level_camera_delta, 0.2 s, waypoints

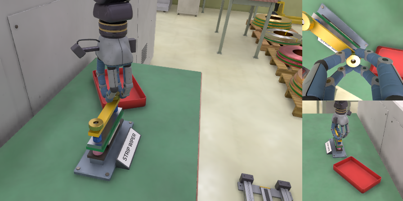R -72 308 503, 0 100 0, -51 0 86, 6, tips 19 -9 146, 18 13 146, -18 7 146, -18 -6 146. Base. Camera 433, 3 54 84, 100 -6 0

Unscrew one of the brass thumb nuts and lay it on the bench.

R498499500501443501494t500504499i500494498m500493497r500507497 B500500500
